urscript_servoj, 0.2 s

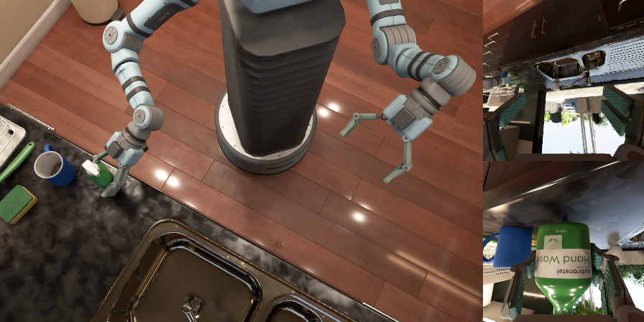R joints -6 58 101 -2 -76 83, 377 -624 79, 38 -78 -50, 90 43 1, 75. L joints 71 -6 66 43 -102 -38, 576 -3 319, 31 -73 -62, 92 39 0, 120. Torso joints 401. Camera 778 -322 1141, -31 8 -95, 28 96 -1
servoj([-0.1122, 1.0094, 1.7669, -0.0325, -1.3210, 1.4473]) # right
rq_move(95) # right
servoj([1.2468, -0.1130, 1.1570, 0.7517, -1.7885, -0.6618]) # left
rq_move(0) # left
set_torso([0.401])

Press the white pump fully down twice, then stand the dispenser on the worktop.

servoj([-0.1124, 0.9249, 1.6939, -0.1195, -1.2676, 1.4395]) # right
rq_move(115) # right
servoj([1.2453, -0.1114, 1.1620, 0.7538, -1.7911, -0.6602]) # left
